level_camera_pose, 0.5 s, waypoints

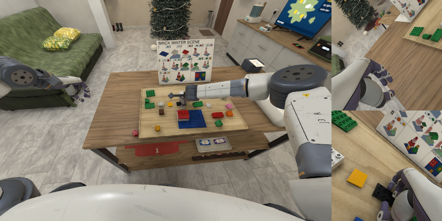R 106 559 501, 1 100 0, -8 0 100, 15, tips 17 25 106, 18 68 107, 6 43 72, -10 40 64, -21 39 58. L -391 373 380, 0 100 0, -26 0 -97, 16, tips 15 -31 124, 24 -62 126, 6 -62 125, -10 -40 66, -22 -39 60. Base. Head 5 51. Camera 1363, 0 78 63, 100 0 0
R527640375501600500492500600015t500500500i500500500m500500500r500500500l500500500 L402593345500600500474500403016t500500500i500500500m500500500r500500500l500500500 B500500500 E500500

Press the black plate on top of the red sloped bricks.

R527633375501600500492500600000t500506498i500493498m501500494r500500494l501501497 Lm500499501l500499500
